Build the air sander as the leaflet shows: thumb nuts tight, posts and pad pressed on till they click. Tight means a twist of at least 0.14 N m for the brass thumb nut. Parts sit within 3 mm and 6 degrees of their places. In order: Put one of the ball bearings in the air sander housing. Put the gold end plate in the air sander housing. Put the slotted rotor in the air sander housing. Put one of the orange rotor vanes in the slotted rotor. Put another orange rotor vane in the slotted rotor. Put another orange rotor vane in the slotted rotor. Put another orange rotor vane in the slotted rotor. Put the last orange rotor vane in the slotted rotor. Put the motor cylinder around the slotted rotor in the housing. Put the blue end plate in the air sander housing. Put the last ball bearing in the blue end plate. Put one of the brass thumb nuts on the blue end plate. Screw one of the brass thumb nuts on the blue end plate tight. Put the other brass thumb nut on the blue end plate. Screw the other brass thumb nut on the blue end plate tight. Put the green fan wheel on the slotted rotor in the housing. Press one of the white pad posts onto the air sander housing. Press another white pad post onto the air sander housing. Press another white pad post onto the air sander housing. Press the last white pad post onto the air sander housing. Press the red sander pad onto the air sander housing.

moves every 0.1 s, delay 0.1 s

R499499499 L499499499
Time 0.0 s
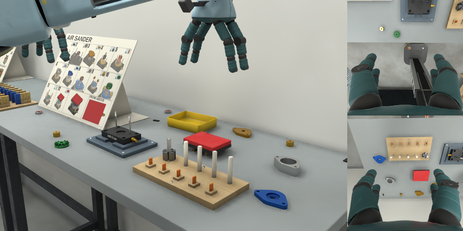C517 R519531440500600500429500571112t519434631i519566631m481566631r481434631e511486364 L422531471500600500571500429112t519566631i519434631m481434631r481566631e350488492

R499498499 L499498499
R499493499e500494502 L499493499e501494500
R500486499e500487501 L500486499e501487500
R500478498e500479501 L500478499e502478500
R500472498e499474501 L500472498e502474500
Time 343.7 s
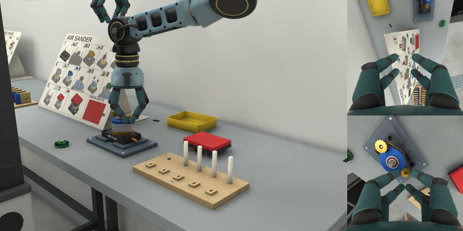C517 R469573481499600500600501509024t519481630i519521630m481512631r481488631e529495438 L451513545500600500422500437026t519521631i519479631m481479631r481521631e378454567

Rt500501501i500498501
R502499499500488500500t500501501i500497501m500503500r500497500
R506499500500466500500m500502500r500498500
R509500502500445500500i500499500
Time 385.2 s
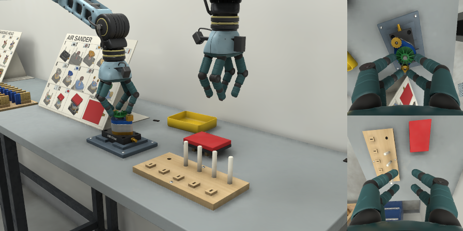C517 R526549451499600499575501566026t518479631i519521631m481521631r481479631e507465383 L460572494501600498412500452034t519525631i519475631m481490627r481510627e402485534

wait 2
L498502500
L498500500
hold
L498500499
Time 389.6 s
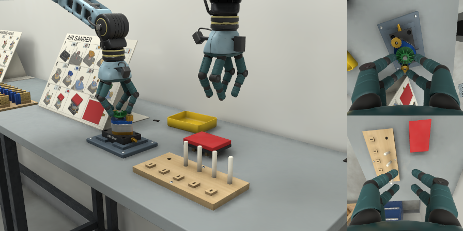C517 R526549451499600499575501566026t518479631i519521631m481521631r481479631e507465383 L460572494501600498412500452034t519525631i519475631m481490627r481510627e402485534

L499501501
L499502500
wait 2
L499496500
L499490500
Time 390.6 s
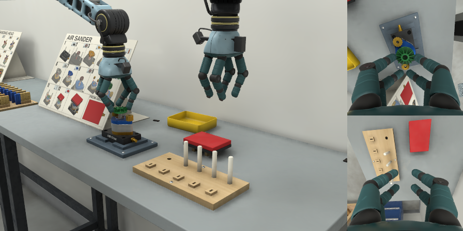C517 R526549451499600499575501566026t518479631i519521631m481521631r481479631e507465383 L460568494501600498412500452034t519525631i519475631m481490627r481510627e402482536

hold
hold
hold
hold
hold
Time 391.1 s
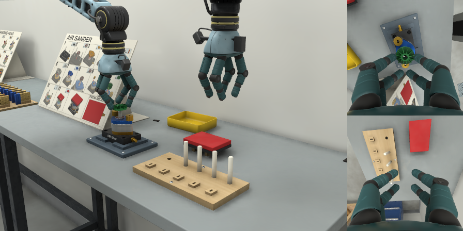C517 R526549451499600499575501566026t518479631i519521631m481521631r481479631e507465383 L460567494501600498412500452034t519525631i519475631m481490627r481510627e402482536

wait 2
L498500500
L498501500
L498502500
L499503500
L499505500
L499506500
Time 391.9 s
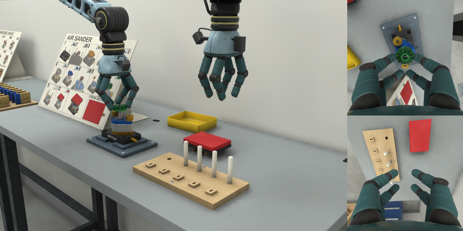C517 R526549451499600499575501566026t518479631i519521631m481521631r481479631e507465383 L460568494501600498412500452034t519525631i519475631m481490627r481510627e402483536

L498507500
L498507500
L498507500
L498507500
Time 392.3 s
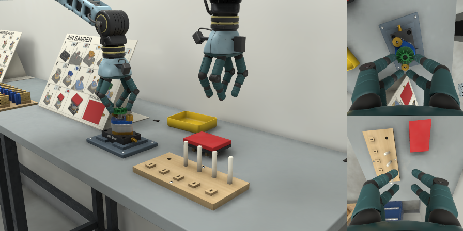C517 R526549451499600499575501566026t518479631i519521631m481521631r481479631e507465383 L460570494501600498412500452034t519525631i519475631m481490627r481510627e402484535

L498506500
L499504500
L498499500
hold
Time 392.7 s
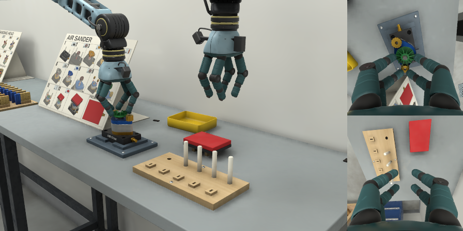C517 R526549451499600499575501566026t518479631i519521631m481521631r481479631e507465383 L460572494501600498412500452034t519525631i519475631m481490627r481510627e402485535

L499499500
hold
hold
hold
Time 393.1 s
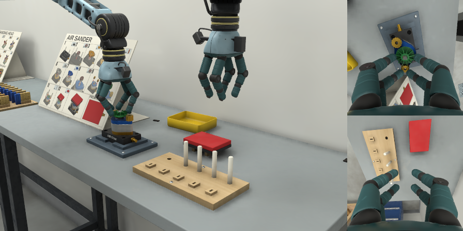C517 R526549451499600499575501566026t518479631i519521631m481521631r481479631e507465383 L460571494501600498412500452034t519525631i519475631m481490627r481510627e402485535

hold
L499500499
hold
hold
L499500500
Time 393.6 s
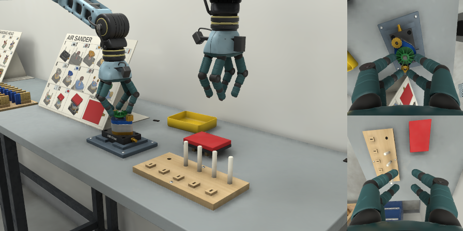C517 R526549451499600499575501566026t518479631i519521631m481521631r481479631e507465383 L460571494501600498412500452034t519525631i519475631m481490627r481511627e402485535

L499500501
L498500501
hold
L497501499
L498501499
L499501499
hold
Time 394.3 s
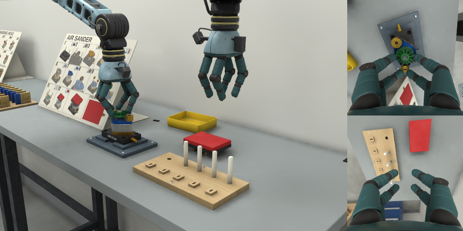C517 R526549451499600499575501566026t518479631i519521631m481521631r481479631e507465383 L460572494501600498412500452034t519525631i519475631m481489627r481510627e402485535

L499502500
L499503500
hold
hold
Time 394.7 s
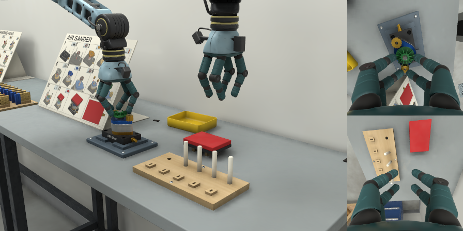C517 R526549451499600499575501566026t518479631i519521631m481521631r481479631e507465383 L460572494501600498412500452034t519525631i519475631m481490627r481510626e402485534

L499500500
hold
hold
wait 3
L499500499
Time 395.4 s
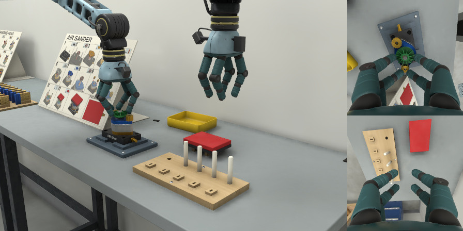C517 R526549451499600499575501566026t518479631i519521631m481521631r481479631e507465383 L460572494501600498412500452034t519525631i519475631m481490627r481511627e402485534

hold
hold
L498500499
hold
hold
L499500499
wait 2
L499501500
hold
L499502500
hold
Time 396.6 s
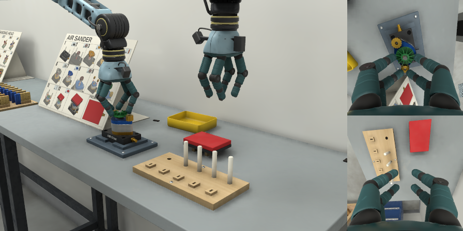C517 R526549451499600499575501566026t518479631i519521631m481521631r481479631e507465383 L460572493501600498412500452034t519525631i519475631m481490627r481510627e402485534

hold
L498502500
L498501499
L497500499
hold
L499500499
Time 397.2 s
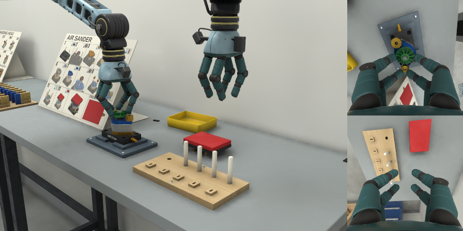C517 R526549451499600499575501566026t518479631i519521631m481521631r481479631e507465383 L460572493501600498412500452034t519525631i519475631m481489627r481510627e402485535

hold
L500501501
L499501501
L498501501
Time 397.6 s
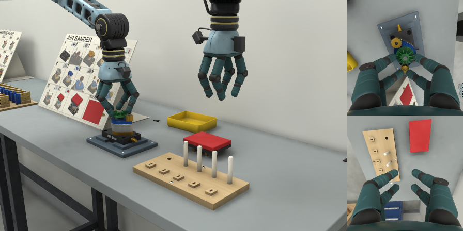C517 R526549451500600499575501566026t518479631i519521631m481521631r481479631e507465383 L460572493501600498412500452034t519525631i519475631m481490627r481510627e402485534

L497501500
hold
L497502500
L498503501499500501500
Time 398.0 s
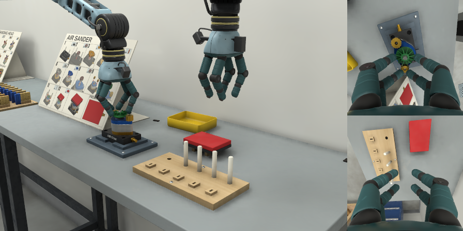C517 R526549451499600499575501566026t518479631i519521631m481521631r481479631e507465383 L460572493501600498412500452034t519525631i519475631m481489627r481510627e402485535

hold
hold
hold
hold
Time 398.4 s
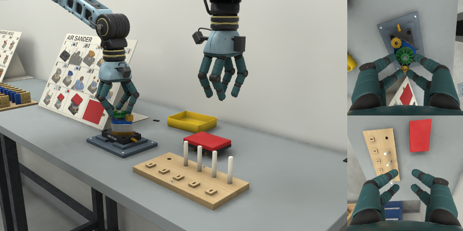C517 R526549451499600499575501566026t518479631i519521631m481521631r481479631e507465383 L460572493500600498412499452034t519525631i519475631m481489627r481510627e402485534

L498496501
L498490501
L498485501
L498484500
hold
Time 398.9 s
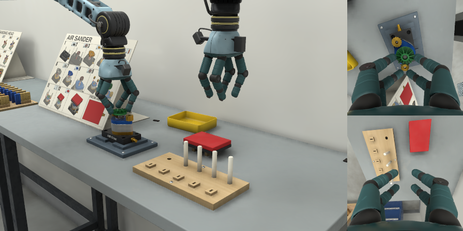C517 R526549451499600499575501566026t518479631i519521631m481521631r481479631e507465383 L460569494500600497412499452034t519525631i519475631m481489627r481510627e402483536

L499494499
hold
hold
hold
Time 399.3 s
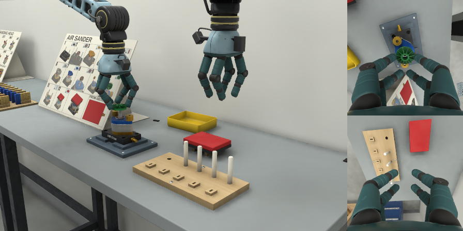C517 R526549451499600499575501566026t518479631i519521631m481521631r481479631e507465383 L460567494500600497412499452034t519525631i519475631m481489627r481510627e402482536

hold
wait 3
L498500500501500499500
L499501499
L499502499
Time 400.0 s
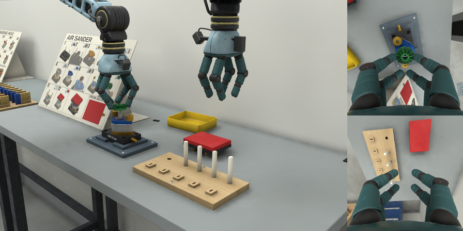C517 R526549451499600499575501566026t518479631i519521631m481521631r481479631e507465383 L460567494501600498412500452034t519525631i519475631m481490627r481510627e402482536

L499503499
L498505500
L498506500
L498507500
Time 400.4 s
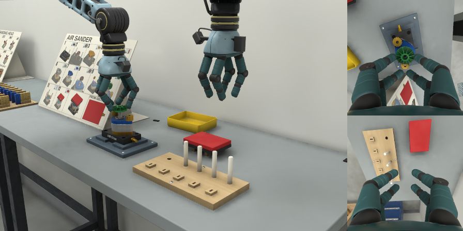C517 R526549451499600499575501566026t518479631i519521631m481521631r481479631e507465383 L460568493501600498412500452034t519525631i519475631m481490627r481510627e402483535

L498507500
L498507500
L499507500
L499506500
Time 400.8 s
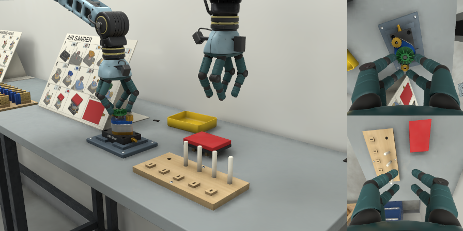C517 R526549451499600499575501566026t518479631i519521631m481521631r481479631e507465383 L460571493501600498412500452034t519525631i519475631m481490627r481510627e402484535

L499505500
hold
L498499500
hold
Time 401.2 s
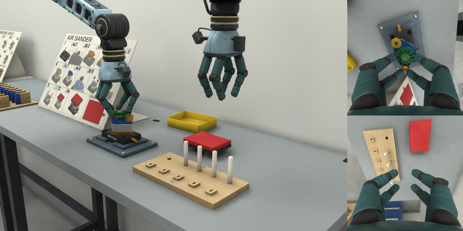C517 R526549451500600499575501566026t518479631i519521631m481521631r481479631e507465383 L460572493501600499412500452034t519525631i519475631m481489627r481510627e402485534

hold
hold
hold
hold
hold
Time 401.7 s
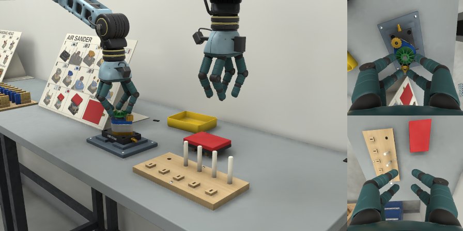C517 R526549451499600499575501566026t518479631i519521631m481521631r481479631e507465383 L460571493501600498412500452034t519525631i519475631m481489627r481510627e402485535

L499500501
hold
L498500500
hold
L498500499
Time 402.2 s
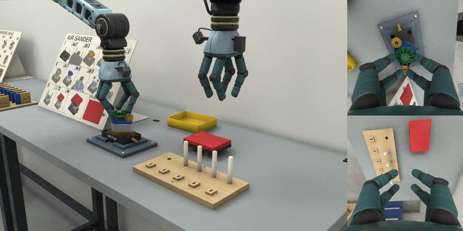C517 R526549451499600499575501566026t518479631i519521631m481521631r481479631e507465383 L460571494501600498412500452034t519525631i519475631m481489627r481510627e402485535

hold
L499500499
L500501500
L499501501
hold
L499502500
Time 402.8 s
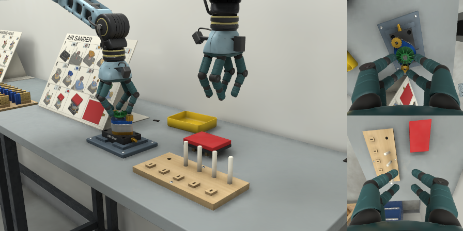C517 R526549451499600499575501566026t518479631i519521631m481521631r481479631e507465383 L460572494501600498412500452034t519525631i519475631m481490627r481510627e402485534

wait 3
L498501499
L498500499
hold
hold
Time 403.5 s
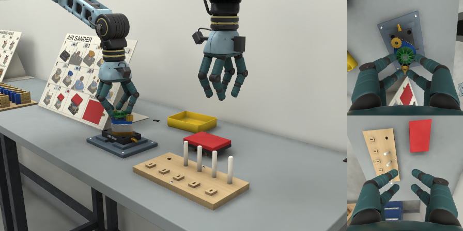C517 R526549451499600499575501566026t518479631i519521631m481521631r481479631e507465383 L460572494501600499412500452034t519525631i519475631m481490627r481510627e402485534

L499500500
hold
hold
L498501500
hold
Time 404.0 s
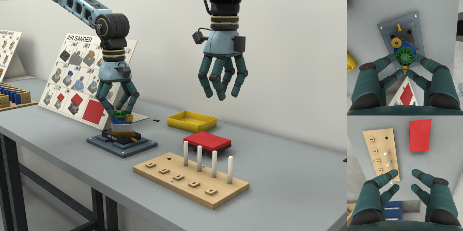C517 R526549451499600499575501566026t518479631i519521631m481521631r481479631e507465383 L460572494501600498412500452034t519525631i519475631m481490627r481510627e402485534

hold
hold
L499502500
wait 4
L499501499
L500500499
L499500500
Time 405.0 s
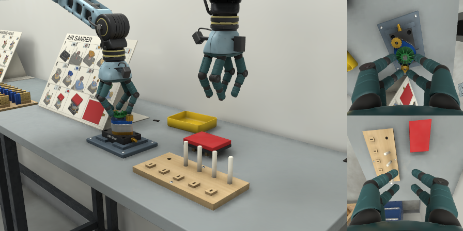C517 R526549451499600499575501566026t518479631i519521631m481521631r481479631e507465383 L460572494501600498412500452034t519525631i519475631m481490627r481510627e402485534

L499500501
L498500501
L497500500
L497500499
L497500498
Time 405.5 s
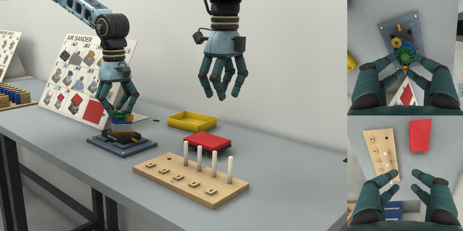C517 R526549451499600499575501566026t518479631i519521631m481521631r481479631e507465383 L460572494501600498412500452034t519525631i519475631m481489627r481510627e402485535

L499501498
L500501499
L500501499499500500500
L499502500
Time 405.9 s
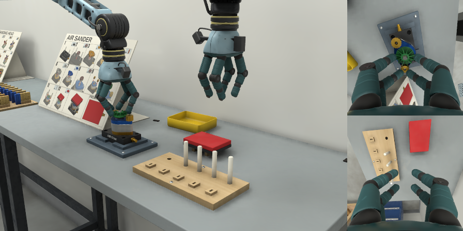C517 R526549451500600499575501566026t518479631i519521631m481521631r481479631e507465383 L460572493501600498412500452034t519525631i519475631m481489627r481510627e402485534

hold
hold
L499496500
L498489500
L499485500
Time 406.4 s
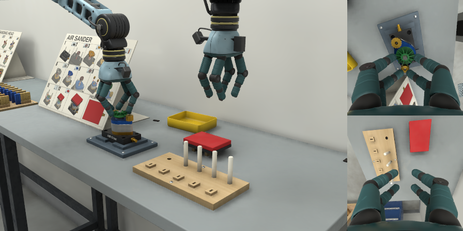C517 R526549451499600499575501566026t518479631i519521631m481521631r481479631e507465383 L460571493501600498412500452034t519525631i519475631m481489627r481510627e402484535

L498484500
L498489499
hold
hold
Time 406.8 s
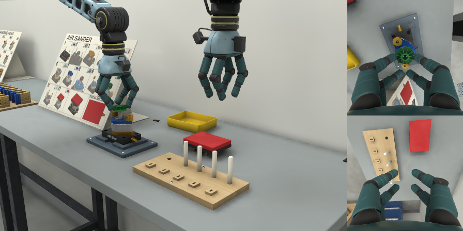C517 R526549451499600499575501566026t518479631i519521631m481521631r481479631e507465383 L460567493501600498412500452034t519525631i519475631m481489627r481510627e402482536

L499499500
hold
hold
L500499501500507500500
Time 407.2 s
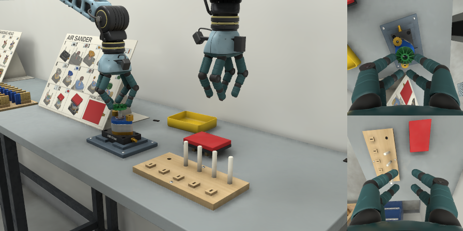C517 R526549451499600499575501566026t518479631i519521631m481521631r481479631e507465383 L460567493501600498412500452034t519525631i519475631m481489627r481510627e402482536

L501499501500514500500
L502499502500519500500
L502499502500521499500
L502499503500522499500
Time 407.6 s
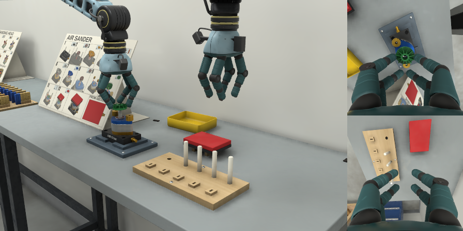C517 R526549451499600499575501566026t518479631i519521631m481521631r481479631e507465383 L461567494501600497405500468034t519525631i519475631m481490627r481510627e402482536

L502500502500521500500
L501500501500516500500
hold
hold
